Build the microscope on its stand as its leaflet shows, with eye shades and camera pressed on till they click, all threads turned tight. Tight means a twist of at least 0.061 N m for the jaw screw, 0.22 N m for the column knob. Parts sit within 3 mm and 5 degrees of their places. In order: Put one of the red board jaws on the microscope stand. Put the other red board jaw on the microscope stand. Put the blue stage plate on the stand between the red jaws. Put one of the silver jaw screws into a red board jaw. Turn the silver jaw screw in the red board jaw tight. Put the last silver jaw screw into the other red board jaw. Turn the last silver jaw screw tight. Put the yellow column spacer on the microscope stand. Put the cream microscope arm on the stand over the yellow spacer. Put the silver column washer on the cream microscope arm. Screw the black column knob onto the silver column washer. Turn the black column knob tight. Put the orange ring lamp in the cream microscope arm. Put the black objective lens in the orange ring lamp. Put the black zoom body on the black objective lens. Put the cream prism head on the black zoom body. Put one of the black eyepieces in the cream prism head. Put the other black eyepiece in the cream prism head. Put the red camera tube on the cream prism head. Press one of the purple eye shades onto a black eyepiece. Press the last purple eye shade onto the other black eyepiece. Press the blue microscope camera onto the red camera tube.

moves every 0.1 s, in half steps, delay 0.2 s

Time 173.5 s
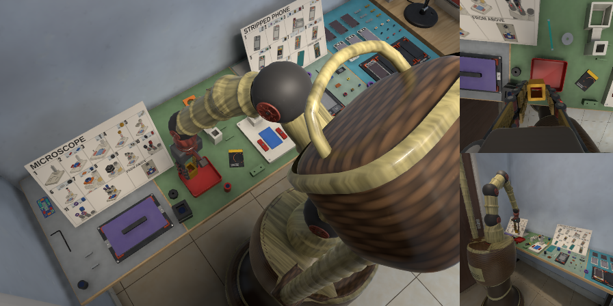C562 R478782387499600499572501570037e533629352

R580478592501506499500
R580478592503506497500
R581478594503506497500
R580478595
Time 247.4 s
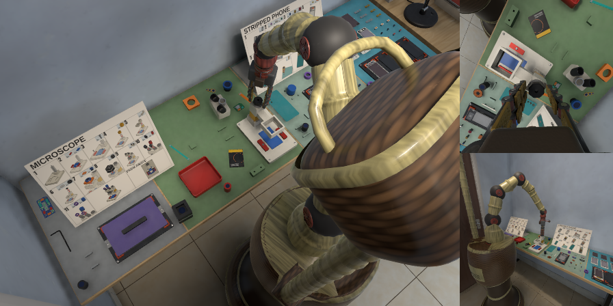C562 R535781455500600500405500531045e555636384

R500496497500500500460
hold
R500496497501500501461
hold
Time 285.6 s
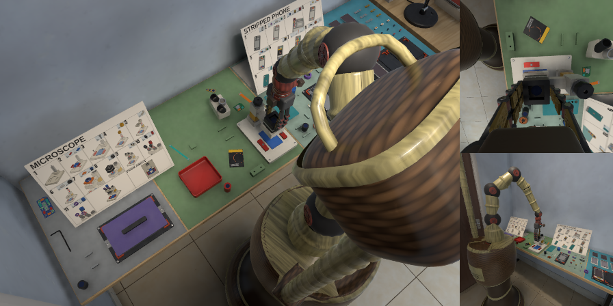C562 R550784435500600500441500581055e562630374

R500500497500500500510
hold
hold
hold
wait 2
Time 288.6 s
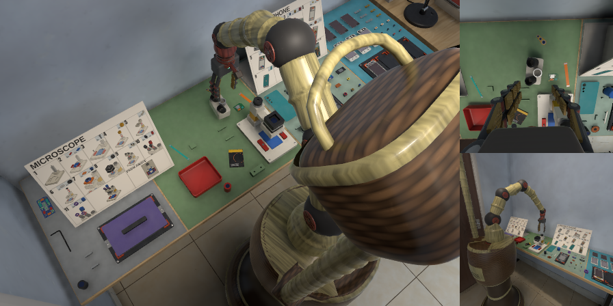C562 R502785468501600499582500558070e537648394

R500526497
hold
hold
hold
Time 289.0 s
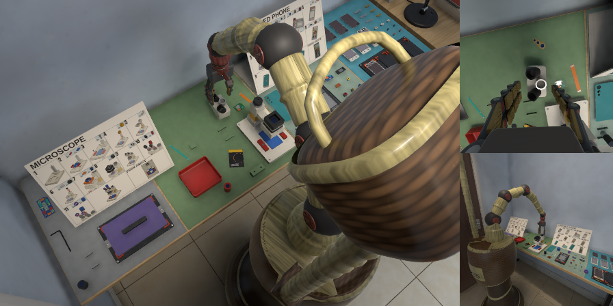C562 R499796470500600500588500547070e534655399

R500514500
R500530500
R501542499
R501540499501500499500
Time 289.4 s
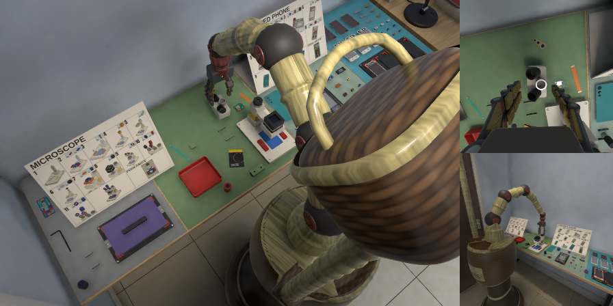C562 R498797470499600501588500547070e534656400

R500540497
R500540494
R500536497
R500530497
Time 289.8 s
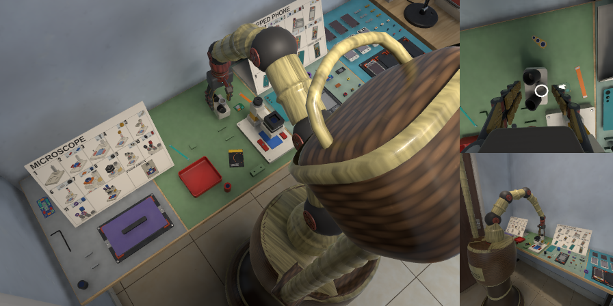C562 R499806470500600500588499547070e532662403

R501514499
hold
hold
hold
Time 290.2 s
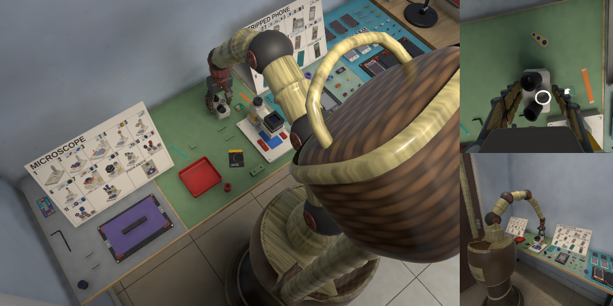C562 R499813470500600500588499547070e531666405

hold
hold
R499496499500500500460
R500496497500500500460
R500496497500500500460
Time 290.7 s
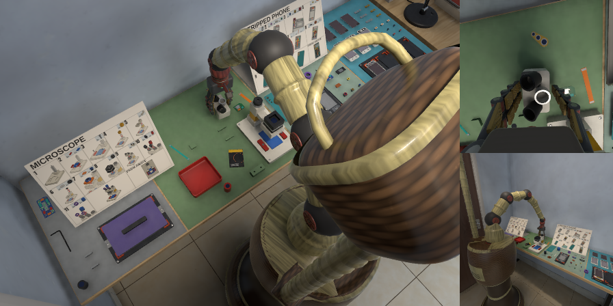C562 R499813470500600501588499547070e531666405

hold
hold
R500496497500500500460
R500496497500500500460
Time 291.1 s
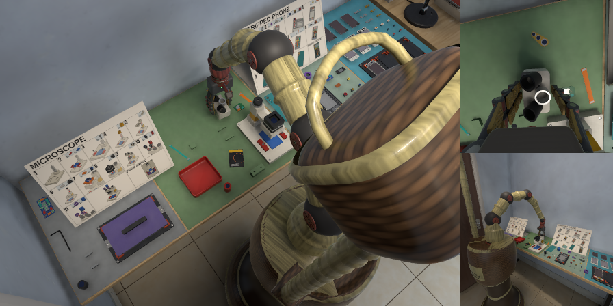C562 R499813470500600500588500547061e531666405

R500496497500500500490
R500496497500500500490
R500496497500500500490
hold
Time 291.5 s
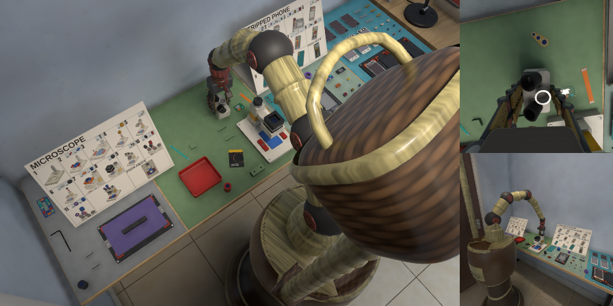C562 R499813470500600500588500547055e531666405

hold
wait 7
R500468494
R503438494500498500500
R507400493500492500500
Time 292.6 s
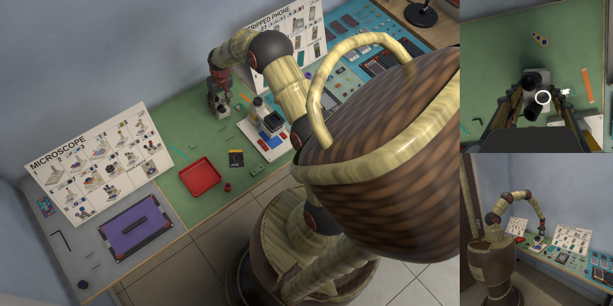C562 R499813470500600500588500547055e531665405

R517382486500484500500
R530374477500472500500
R545380468500458500500
R560396459499442499500
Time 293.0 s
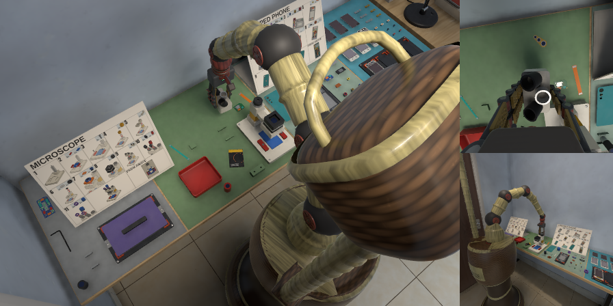C562 R500797469500600501585500552055e535655399

R572410451499432499500
R580428442499424499500
R583442440499418499500
R588456438499416499500
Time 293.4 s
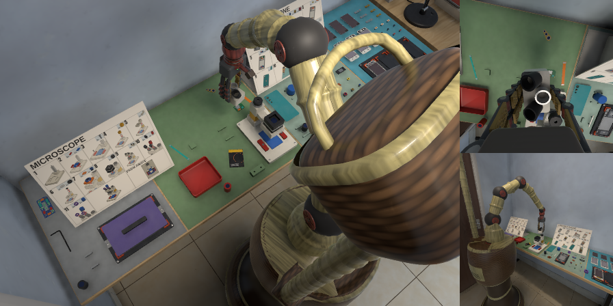C562 R514774460500600501555499584055e547635382

R588464438499416499500
R588470438500418497500
R586476440500418497500
R583490440499418499500
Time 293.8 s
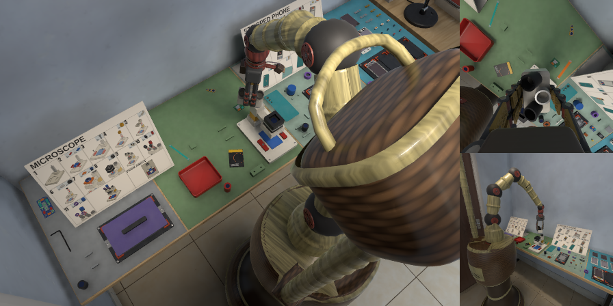C562 R531766448500600501499499600055e557626370

R579508444499424499500
R556528460499446499500
R527536479501472499500
R509526492
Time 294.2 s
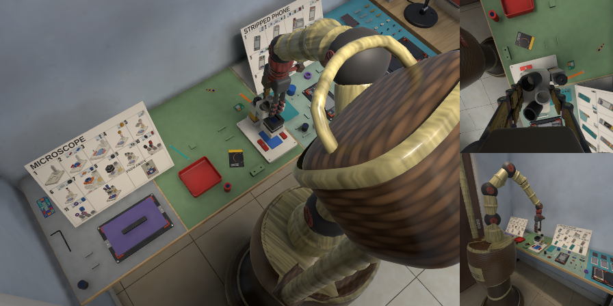C562 R548766436500600501447499585055e564623363

hold
R500494497500498500500
R502492496
R503494497500500500500
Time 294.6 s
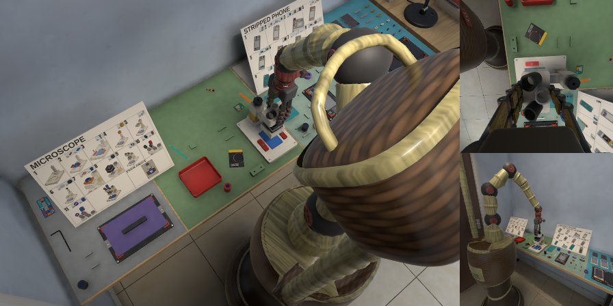C562 R550772435500600501441499581055e564624364

R501496499
R499500499
R499502499
R500502497
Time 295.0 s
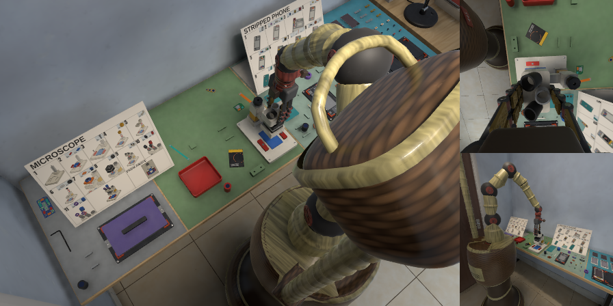C562 R550771435500600501441500581055e564625365

R502500496
R502502496
R500502497
R500500497
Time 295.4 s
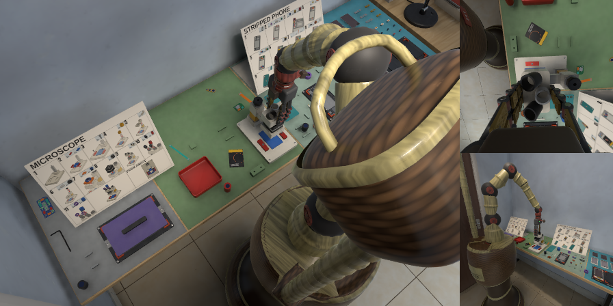C562 R550773435500600501441500581055e563625365

R500498497
hold
hold
R500502497
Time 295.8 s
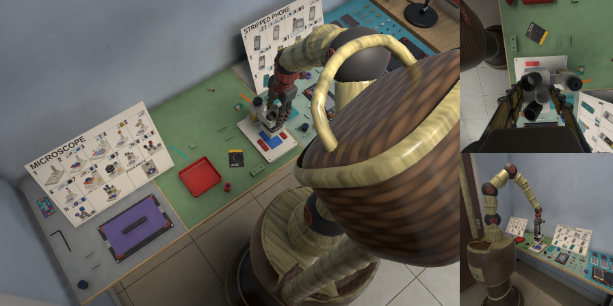C562 R550774435500600501441500581055e563626366

R500510497
R500508497
R500500497
hold
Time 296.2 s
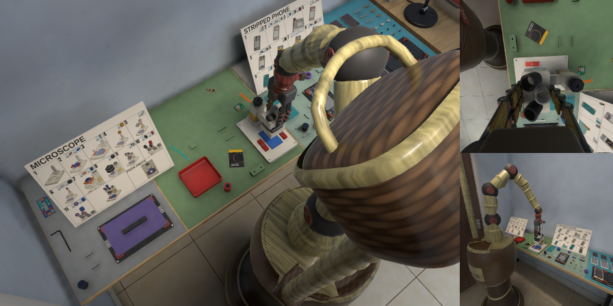C562 R550776435500600501441500580055e563626368

hold
hold
R500498497500500500510
hold
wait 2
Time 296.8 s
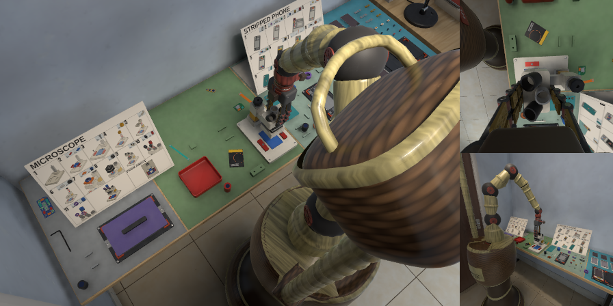C562 R550776435500600501441500581055e563626368

hold
hold
R500492497
R500476497
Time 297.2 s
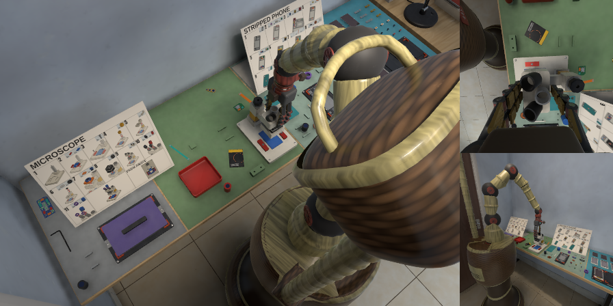C562 R550776435500600501441500581065e563627368

R500456497
R500442497
R500436494
R500442497
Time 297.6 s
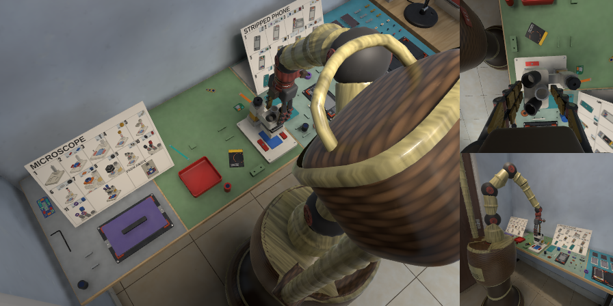C562 R550771435500600501441500581065e564625365

R500454497
R501474499
R500488497
hold
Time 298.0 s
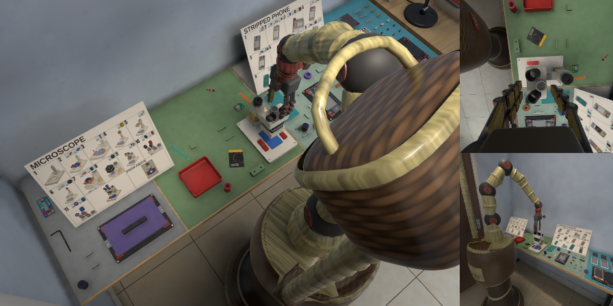C562 R550760435500600501441500581065e565621357

hold
R492478489500500500475
R478462477
R452470452
